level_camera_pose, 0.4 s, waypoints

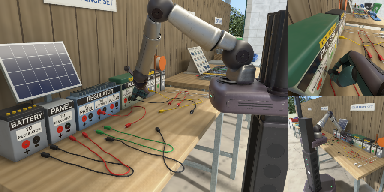R -57 368 1243, -45 84 30, 55 0 83, 2, tips 17 34 124, 18 57 126, 6 45 63, -10 43 56, -22 41 51. Base. Camera 425, 0 27 96, 100 0 0
R486592561455584530555500583002t500500500i500500500m500500500r500500500l500500500 B500500500

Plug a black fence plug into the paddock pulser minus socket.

R483592562455584530555500583001t505528488i503472486
